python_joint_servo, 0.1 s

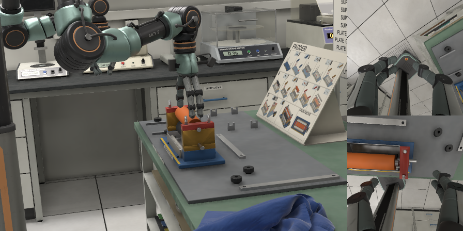R joints -13 29 118 28 -101 115, 347 -333 996, 0 0 -100, -21 -98 0, 116, tips 0 -67 146, 12 66 147, -12 66 147. L joints -5 27 115 28 -107 137, 380 334 1017, 0 0 -100, 59 -81 0, 32, tips 0 25 146, 12 -24 147, -12 -24 147. Torso joints 924. Base. Camera -410 -1649 1332, 46 86 -23, 87 -49 -5
right.servo_j([-0.227, 0.501, 2.059, 0.497, -1.771, 2.010])
right.gripper.move(0.116)
right.move_thumb(0.000, -0.067, 0.146)
right.move_index(0.012, 0.066, 0.147)
right.move_middle(-0.012, 0.066, 0.147)
left.servo_j([-0.095, 0.466, 2.008, 0.486, -1.865, 2.398])
left.gripper.move(0.032)
left.move_thumb(0.000, 0.025, 0.146)
left.move_index(0.012, -0.024, 0.147)
left.move_middle(-0.012, -0.024, 0.147)
torso.move(0.924)
base.move(0.000, 0.000, 0.000)

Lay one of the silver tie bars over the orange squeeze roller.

right.servo_j([-0.221, 0.569, 2.041, 0.560, -1.746, 1.745])
right.gripper.move(0.100)
right.move_thumb(0.000, -0.059, 0.146)
right.move_index(0.012, 0.055, 0.147)
right.move_middle(-0.012, 0.055, 0.147)
left.servo_j([-0.095, 0.466, 2.008, 0.486, -1.866, 2.398])
left.move_index(0.012, -0.025, 0.147)
